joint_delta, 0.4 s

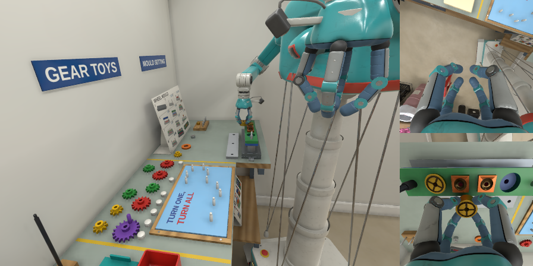R joints 8 59 -48 129 42 -84 30, 236 -303 132, 0 0 -100, 87 50 0, 32, tips 0 -23 122, 23 0 123, 0 23 123, -22 0 122. L joints 32 100 -29 129 -80 84 -2, 314 413 399, 1 0 -100, 72 -70 0, 21, tips 0 18 123, 18 0 123, 0 -17 123, -17 0 123. Torso joints 652. Base. Camera 510 667 477, -3 -93 -37, -100 6 -7

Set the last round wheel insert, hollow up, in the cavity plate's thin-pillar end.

R554354430514433374588485t500526485i463500475m500464476r535500476 L500500500500500500500501t500500499i500500500m500500500r499500500 B500500500
